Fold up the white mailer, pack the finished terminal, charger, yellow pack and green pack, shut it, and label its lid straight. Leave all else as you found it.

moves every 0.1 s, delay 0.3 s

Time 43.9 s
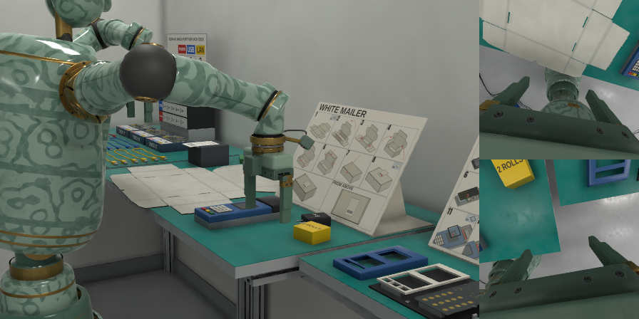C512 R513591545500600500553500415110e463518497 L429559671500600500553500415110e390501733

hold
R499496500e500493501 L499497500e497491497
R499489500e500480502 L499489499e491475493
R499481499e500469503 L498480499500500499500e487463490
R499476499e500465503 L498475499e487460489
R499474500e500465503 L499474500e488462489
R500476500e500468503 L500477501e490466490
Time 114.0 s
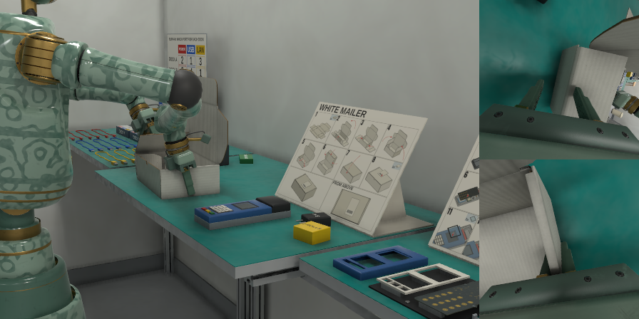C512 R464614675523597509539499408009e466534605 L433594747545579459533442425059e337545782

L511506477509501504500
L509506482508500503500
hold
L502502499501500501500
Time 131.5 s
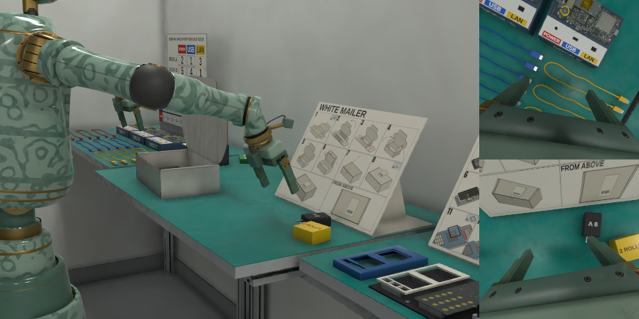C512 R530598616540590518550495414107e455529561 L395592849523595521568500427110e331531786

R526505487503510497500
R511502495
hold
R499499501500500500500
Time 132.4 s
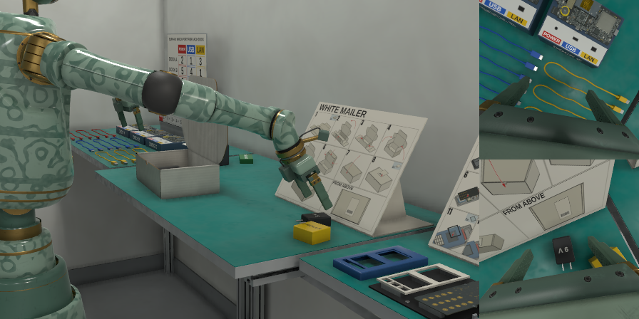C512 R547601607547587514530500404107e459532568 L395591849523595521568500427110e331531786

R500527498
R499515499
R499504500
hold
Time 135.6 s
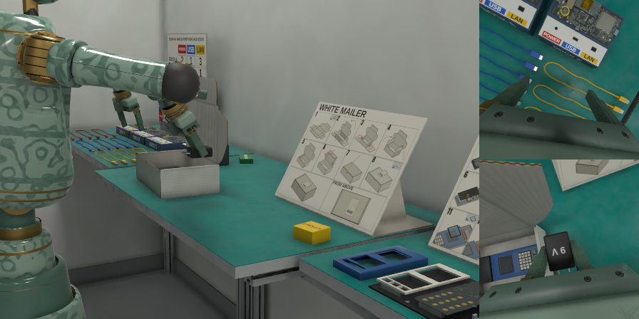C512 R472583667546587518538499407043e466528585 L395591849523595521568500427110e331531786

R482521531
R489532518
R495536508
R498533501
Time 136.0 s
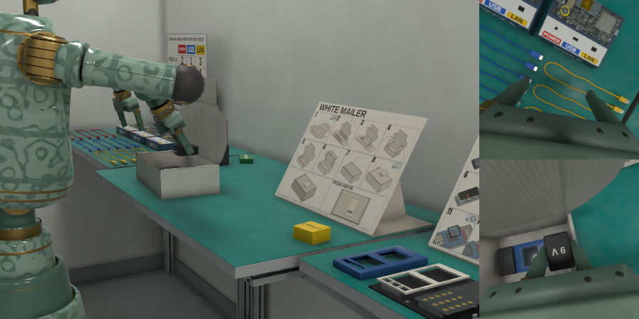C512 R461587686545587519540500408043e467531608 L395592849523595521568500427110e331531786

R500526498
R500517498
R500508499
hold
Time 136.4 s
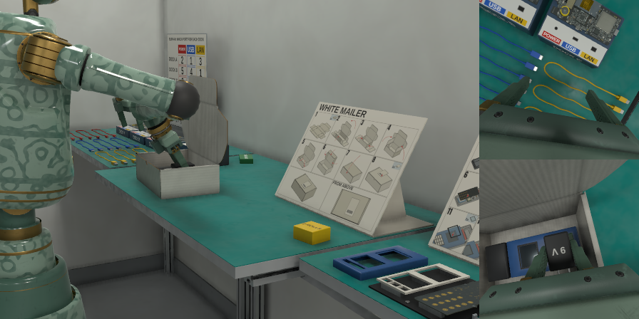C512 R459602690545587520540500408043e463540614 L395592849523595521568500427110e331531786

R500500499
hold
hold
hold
R500499500500500500510
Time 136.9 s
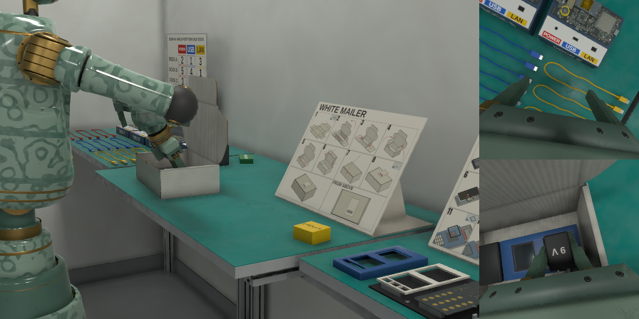C512 R459605689545587520540500409043e462543613 L395592849523595521568500427110e331531786

R500499500500500500509
hold
hold
R500492499
R500477499
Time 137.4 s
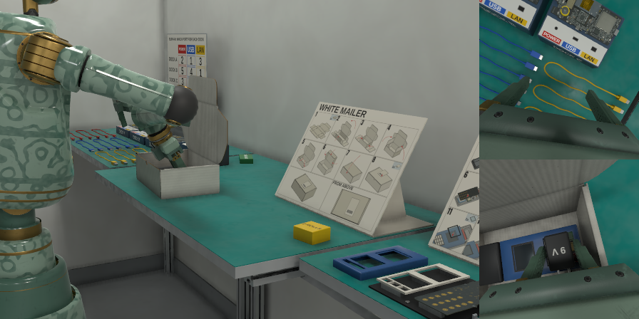C512 R459605690545587520540500409052e462543613 L395592849523595521568500427110e331531786

R500462498
R502452496
R508458486499499500500
R517476471499498500500
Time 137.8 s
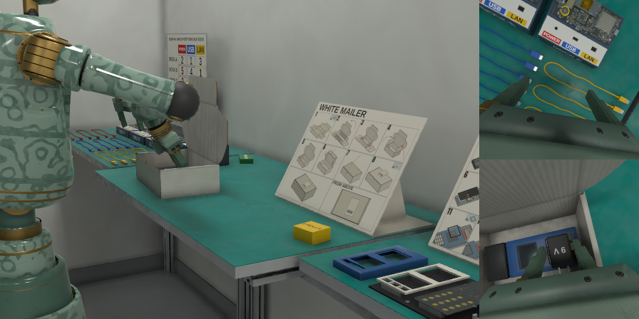C512 R459598689545587520540500409052e463541613 L395592849523595521568500427110e331531786

R525491460500498500500
R529500456500497500500
R531504457500497500500
R531506458500497500500
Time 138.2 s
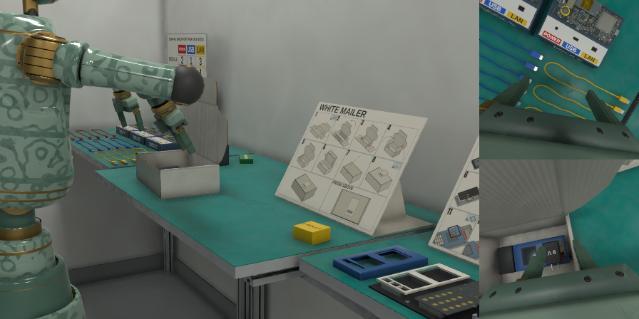C512 R465584681544587521542500409052e467531605 L395592849523595521568500427110e331531786

R532505459500497499500e486495451
R532506458e484493455
R532506458500498500500
R532506458500497500500
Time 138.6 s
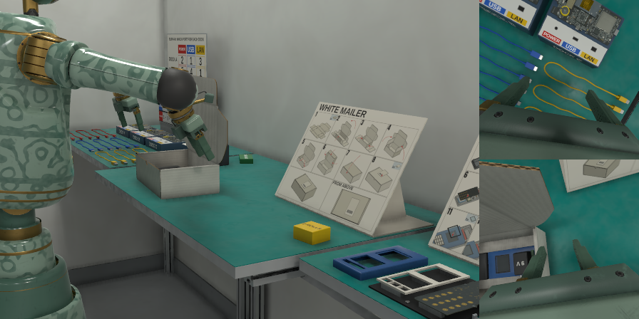C512 R478586662543587523547500412052e464531581 L395592849523595521568500427110e331531786

R532506458499497500500
R532506458499497500500
R532506459500497500500
R532505459500497500500
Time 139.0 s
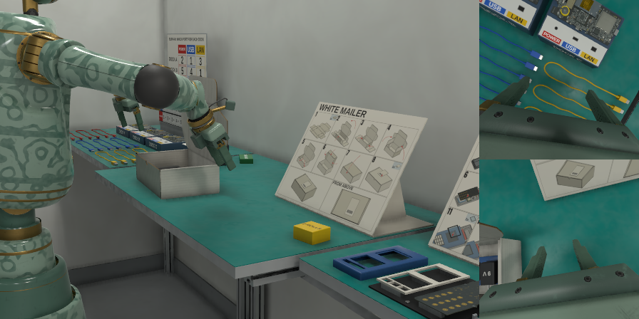C512 R493588644543587525550500413052e456528562 L395592849523595521568500427110e331531786

R532505458500497500500
R532506458500497499500
R532506459500497499500
R532506459500497500500
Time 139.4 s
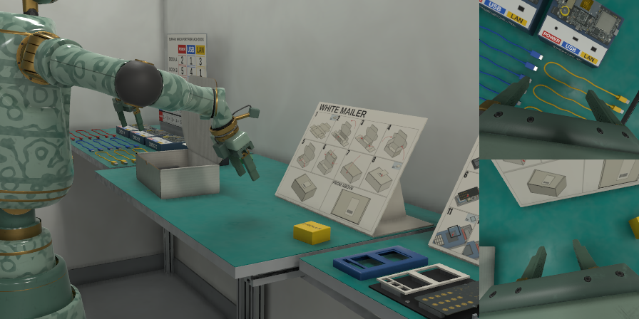C512 R507591625541587526554500416052e449526552 L395591849523595521568500427110e331531786

R532506458499497500500
R532506458499497500500
R532505458500497499500
R532506458500497499500e508503509
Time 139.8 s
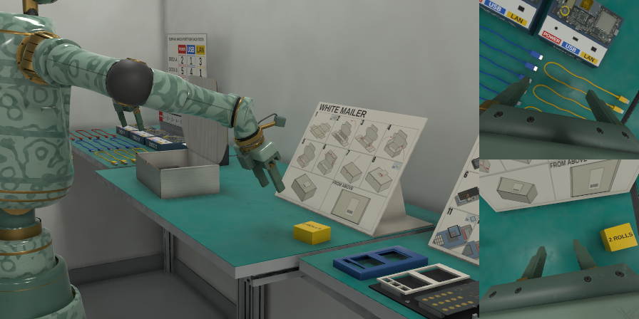C512 R523594605540587529558500418052e446525548 L395591849523595521568500427110e331531786

R529506461
R526504468499498500500
R517503478499498500500
R507501490
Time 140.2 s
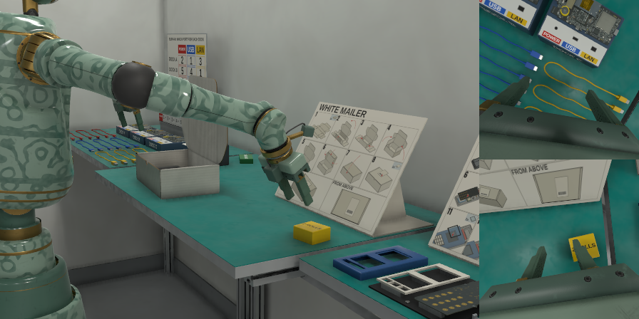C512 R536596589539587530561501421052e448527550 L395592849523595521568500427110e331531786

hold
hold
hold
R498509498500500500532
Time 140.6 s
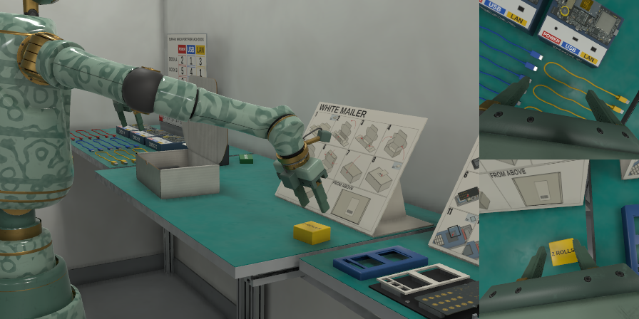C512 R542598581538587531562500422052e452530555 L395591849523595521568500427110e331531786

R497519496
R496524496
R497525497
R498524498
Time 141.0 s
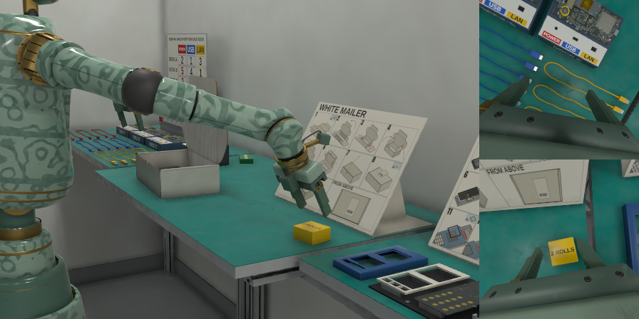C512 R541600581538587531562500422081e452530555 L395592849523595521568500427110e331531786

R499520499
R499512500
hold
hold
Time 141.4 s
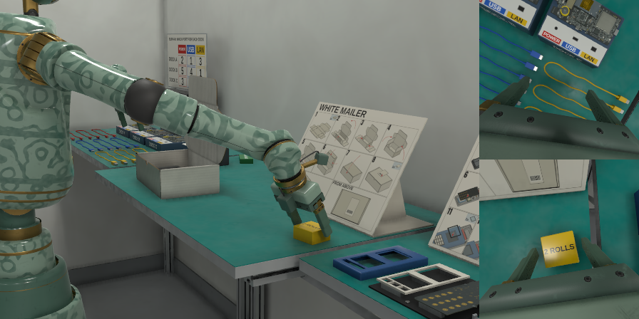C512 R540611579538587531562500422084e452535558 L395592849523595521568500427110e331531786

hold
R500499500500500500473
hold
hold
hold
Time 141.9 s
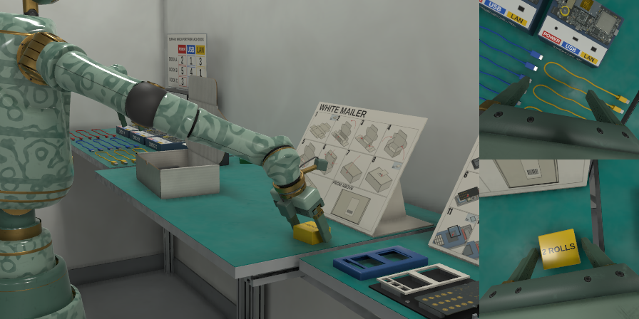C512 R540613579538587531562500422084e452537559 L395591849523595521568500427110e331531786

R498499502
R490494512500501500496
R481488523500502500500
R473483532500502500500
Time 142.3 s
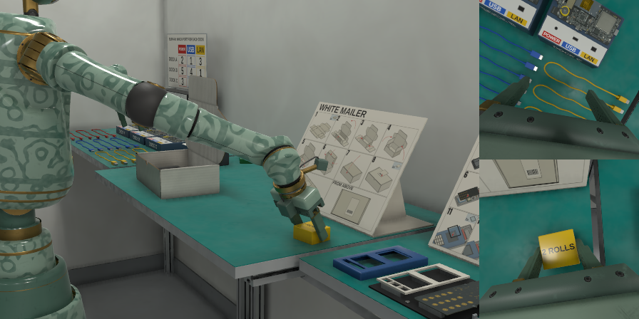C512 R540613580538587531562500422061e452537559 L395591849523595521568500427110e331531786

R469481538500502500500
R468480540501502500500
R468480540501502500500
R468480540500502500500e497489495
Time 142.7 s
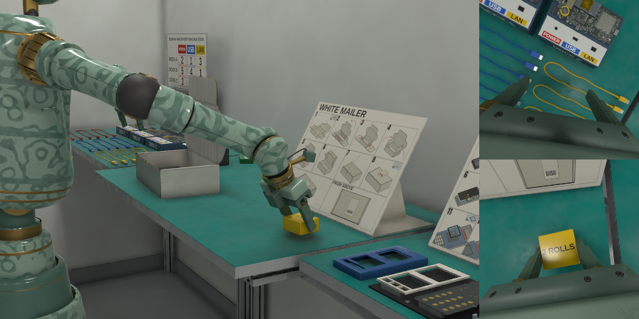C512 R533609588539587529560500420061e449532552 L395591849523595521568500427110e331531786

R468480540500502501500
R468480540500502501500
R468481540500502500500
R469483541500503500500
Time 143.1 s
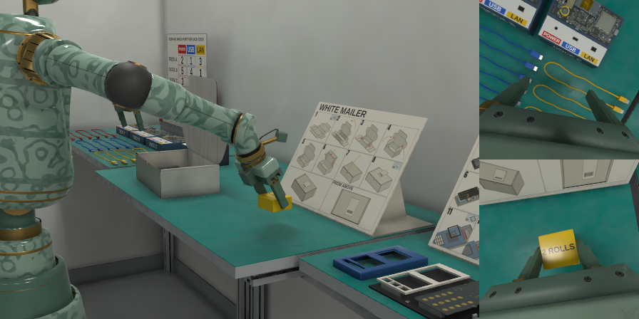C512 R519600606541587528557499418061e445526547 L395591849523595521568500427110e331531786

R469485542
R470487542501502500500
R470489543501503500500e518503523
R470492544500503500500e522503531
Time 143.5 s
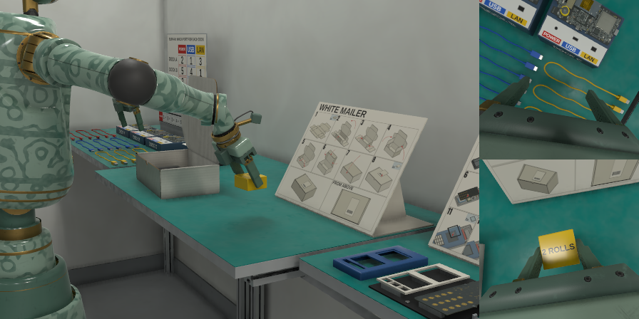C512 R505593624542587526554499416061e447525549 L395592849523595521568500427110e331531786

R470495544500503501500
R471498545
R471498546500502500500
R471500545500503500500
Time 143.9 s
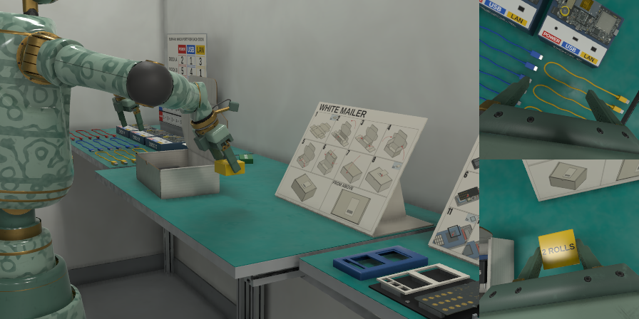C512 R492588643543587525551499414061e455527559 L395591849523595521568500427110e331531786

R471500546
R472500546501502500500
R471500545501502500500e507502556
R471500545500502500500
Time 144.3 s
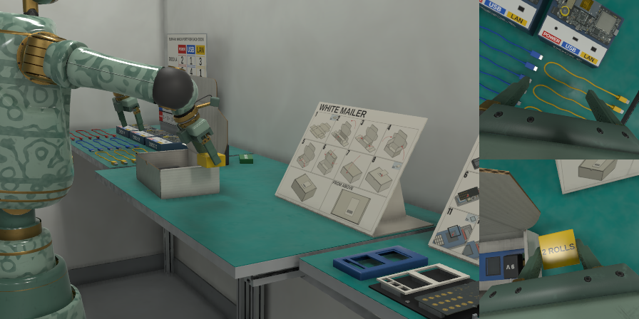C512 R479588663543587523548499412061e463531579 L395591849523595521568500427110e331531786

R471500545500502500500
R471501545500503500500
R472502545
R475509540501502500500
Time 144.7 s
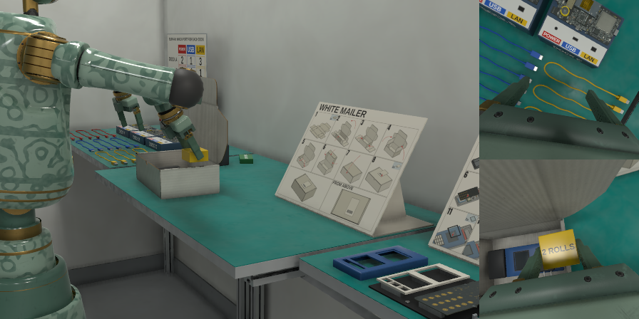C512 R467588683544587522545500411061e467532603 L395591849523595521568500427110e331531786

R479518532
R487526518
R495530506
R500526499
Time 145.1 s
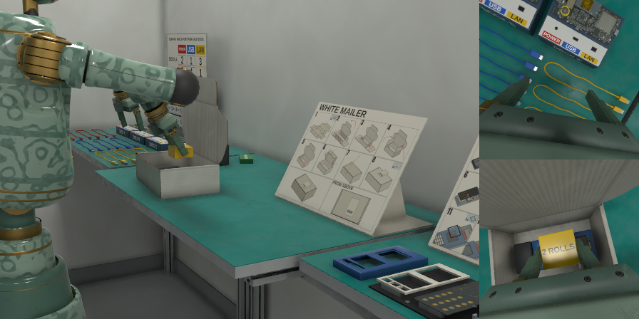C512 R455590702545587520541499409061e462534627 L395592849523595521568500427110e331531786

R501519498
R500509499
hold
hold
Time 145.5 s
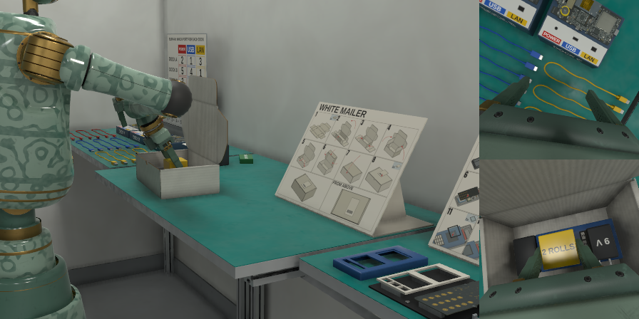C512 R451602707545587520541500409061e457542632 L395592849523595521568500427110e331531786

hold
R500501499500501501510
R500501499500501501509
R500497499500500500500
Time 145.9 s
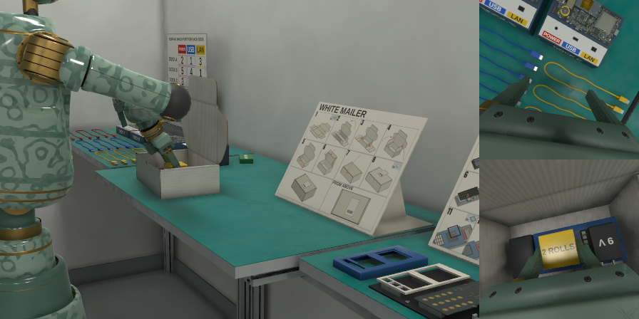C512 R451604707545587520541500409061e457543632 L395592849523595521568500427110e331531786

R500484499
R500469499
R502457498499499500500
R503453493498498501500
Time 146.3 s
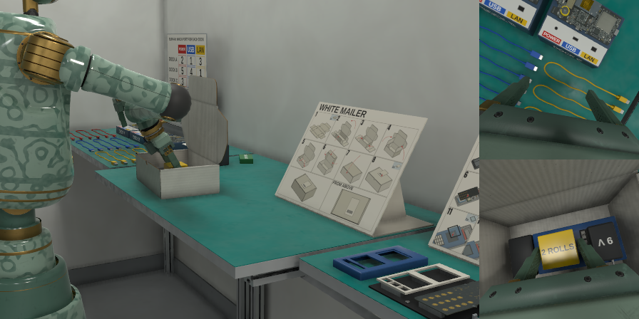C512 R451603707545587520541500409070e457543632 L395592849523595521568500427110e331531786

R506459479496493504500
R510470464494488506500
R513483454492484507500
R514494450491483508500
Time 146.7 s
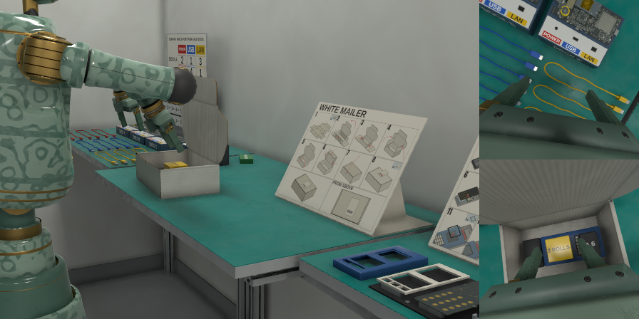C512 R452585705543588520543499410070e461534631 L395592849523595521568500427110e331531786

R514499449490483509500
R514500448490482509500
R514500447490482509500
R515501446490482509500
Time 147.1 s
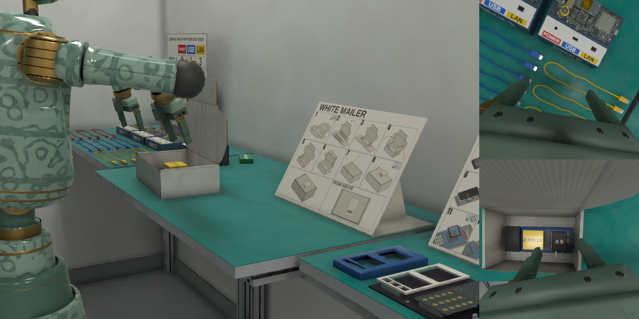C512 R458579685528594518564495423070e467528611 L395592849523595521568500427110e331531786

R515500447490482509500
R514500448490483509500
R513500454492485508500
R510500463493488507500
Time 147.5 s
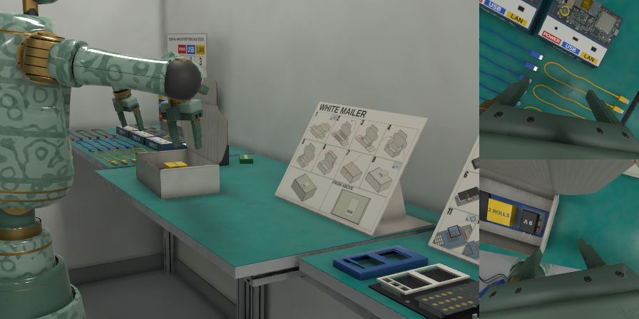C512 R465579660509599508585496447070e465526583 L395592849523595521568500427110e331531786

R505500479496493504500
R502500493498498501500
hold
hold
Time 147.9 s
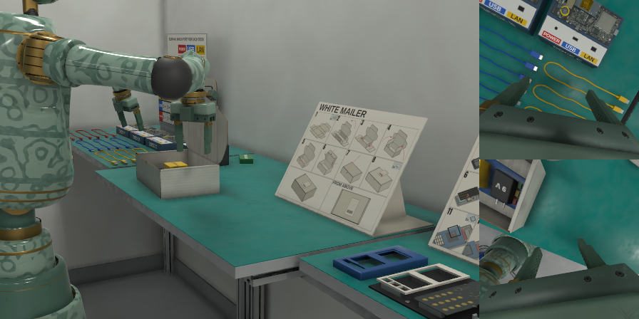C512 R469578645499600500593501462070e462525573 L395591849523595521568500427110e331531786

B500500499
B500502493
B499506483
B498510471
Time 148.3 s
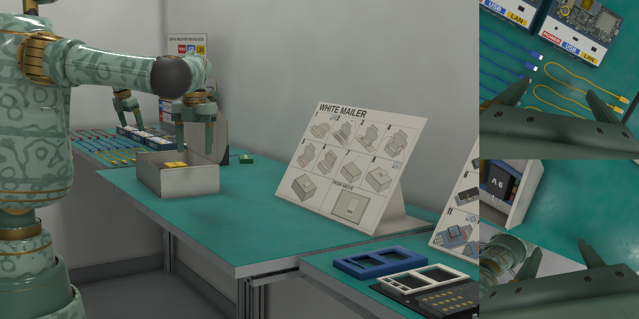C512 R470578644499600499593501463070e462524573 L395592849523595521568500427110e331531786

B498513459
B498517448
B497520439
B497522432
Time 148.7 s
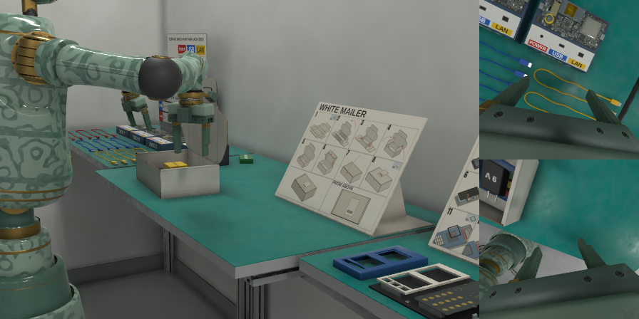C512 R467578639499600499590500457070e457524569 L406592848524595520563500423110e336531789

B497523428
B497525425
B497525424
B497524425
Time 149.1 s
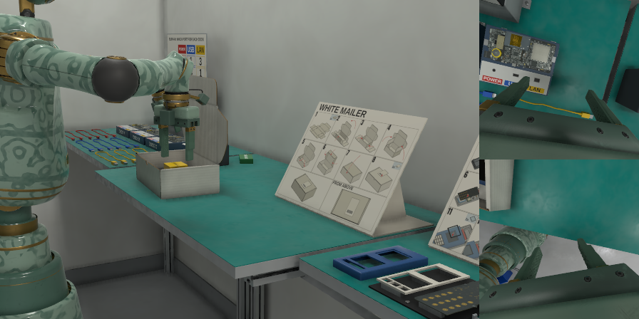C512 R458578624499600500580500440070e437524558 L439591840528595515547500412110e357531796

B497523429
B497521435
B497519443
B498516452
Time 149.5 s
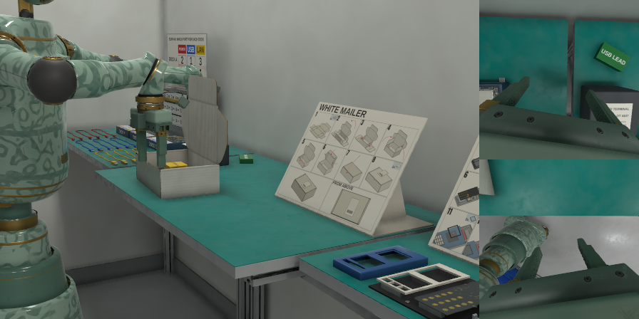C512 R444578608499600500564500423070e408524549 L474592824530595508526500403110e385531799

B498512462
B498508473
B499504486
hold
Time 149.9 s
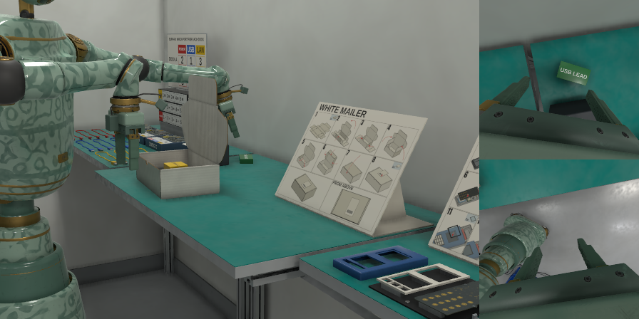C512 R432578599499600500551500414070e385524547 L497592807531595503510500400110e407531797

hold
L502510498 B500500500
L504519497
L506524496
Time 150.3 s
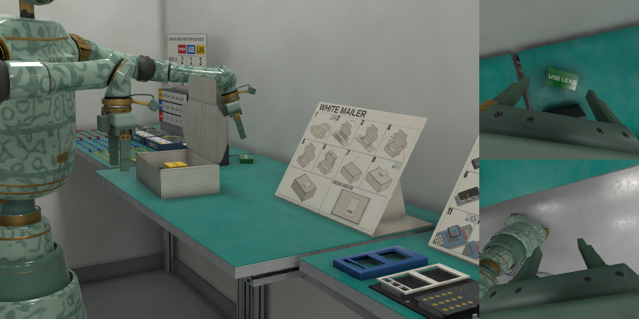C512 R429578597499600500548501412070e378524547 L502592802531595502506500400110e413531795

L506525495500500499500
L506525495
L505524496500501499500
L504523498
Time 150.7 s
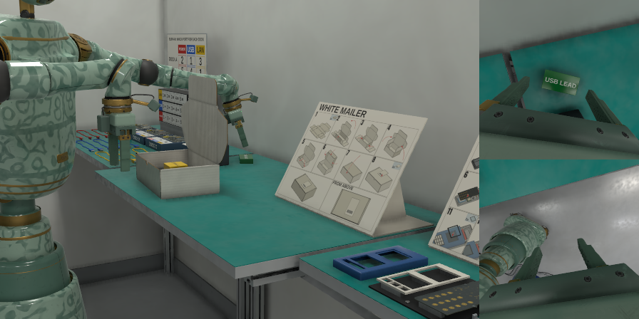C512 R429578597499600500548500412070e378524547 L504600801531595502506500400110e415534792

L501521499
L500513499
hold
hold
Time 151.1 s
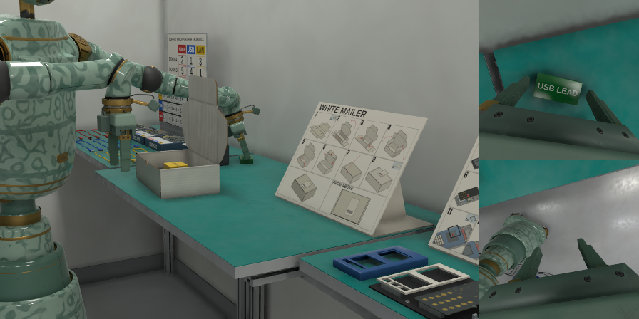C512 R429578597499600500548500412070e378524547 L507611799532595501505500400110e419540787

hold
hold
L500499501500500500476
hold
hold
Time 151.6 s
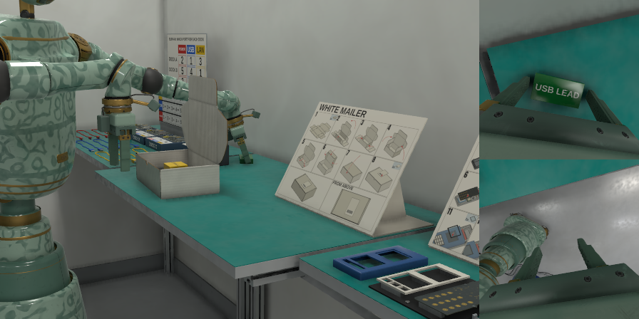C512 R429578597499600500548500412070e378524547 L507613799532595502505500400110e420541786

hold
L499497499
L500484499500500500497
L500469500
L499456500
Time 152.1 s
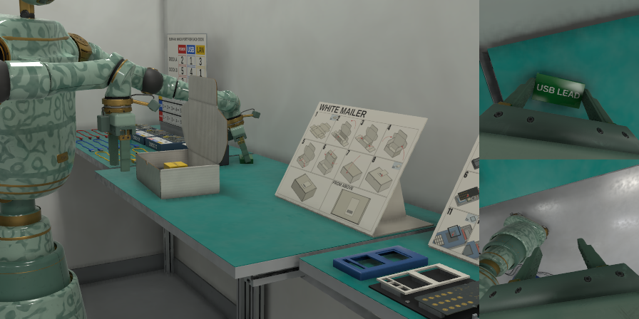C512 R429578597499600500548501412070e378524547 L507613799532595502505500400089e420541785

L495452498500503500500
L483459492500512500500
L468472486500521500500
L458484483499527501500
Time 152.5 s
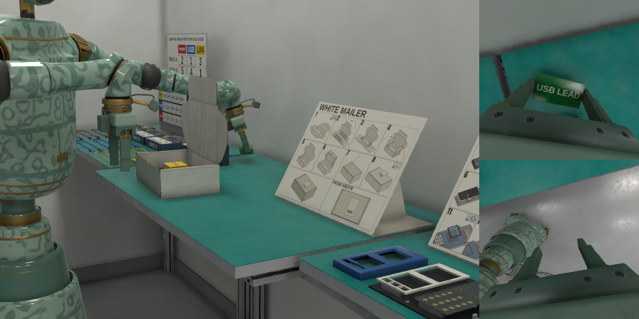C512 R429578597499600500548501412070e378524547 L506601799532595502505500400088e417536790

L454493481499530501500
L453498479499532501500
L453499479499532501500
L452499480499531502500
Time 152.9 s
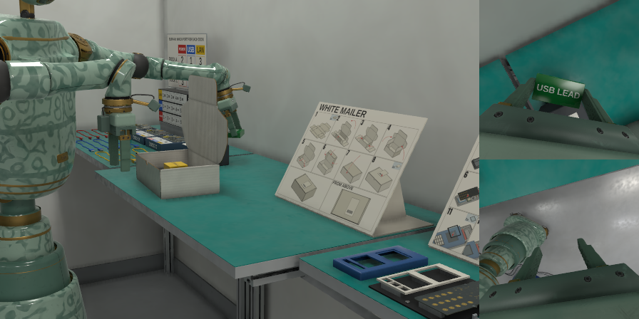C512 R429578597499600500548501412070e378524547 L495588794532595494478501402088e404528801

L451498480499531502500
L451498480499530501500
L450499479499528501500e474478505
L450499478499521501500
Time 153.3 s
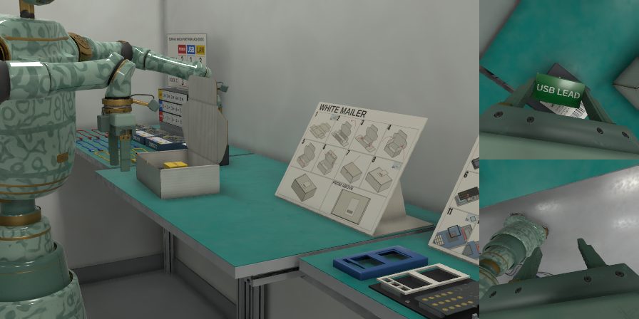C512 R429578597499600500548501412070e378524547 L472587784524595479432501426088e388514809

L450499477499514501500
L451499475499508501500
L453498474499504501500
L456499471
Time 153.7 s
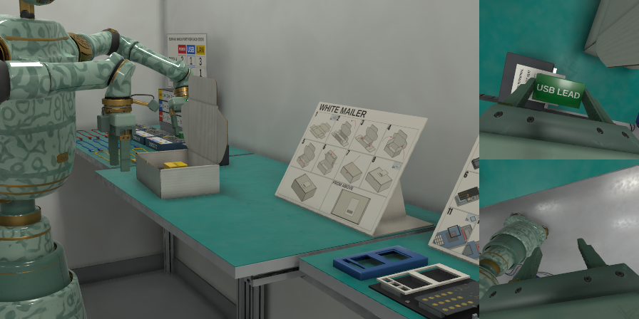C512 R429579597499600500548501412070e378524547 L453587776516595472412501453088e380506810

L462499466
L482499459
L502500453
L516501451
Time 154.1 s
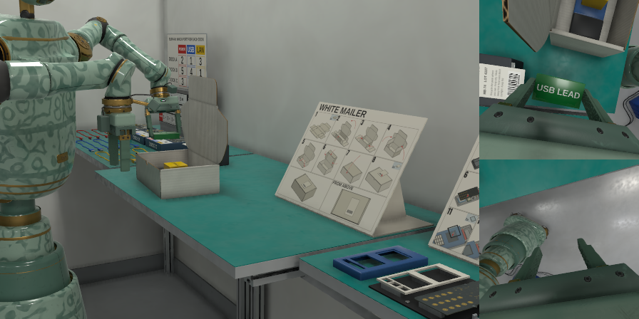C512 R429578597499600500548500412070e378524547 L431586763513595471409500459088e369495809

L522501452
L522500452499500499500
L522502454
L519511460
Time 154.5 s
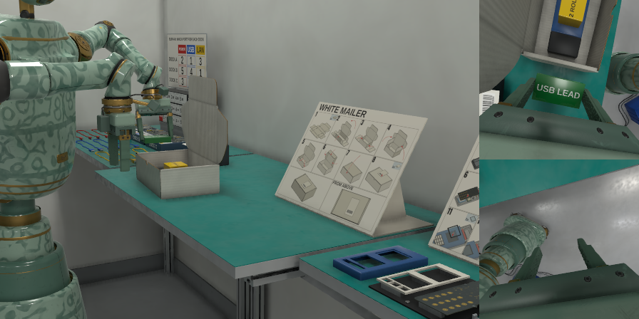C512 R429578597499600500548500412070e378524547 L432586746513595471409500460088e379503810

L515520469e530538482
L507527483e517523487
L502529495
L499524501
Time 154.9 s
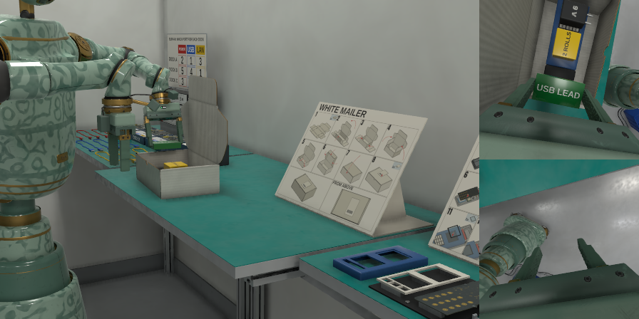C512 R429578597499600500548500412070e378524547 L441588726513595470408500460088e397526805

L498517501
L499509501
hold
hold
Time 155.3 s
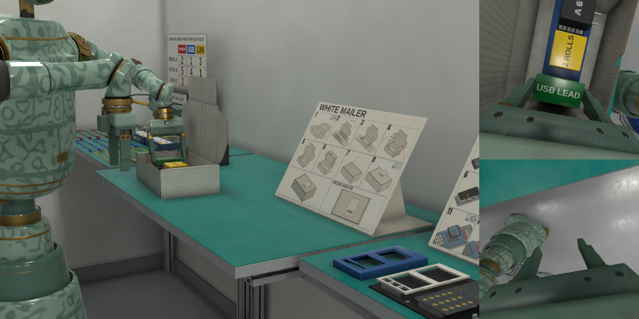C512 R429578597499600500548500412070e378524547 L443600722513595470408500460088e402534801

L499499500
hold
L500499500500500500510
hold
hold
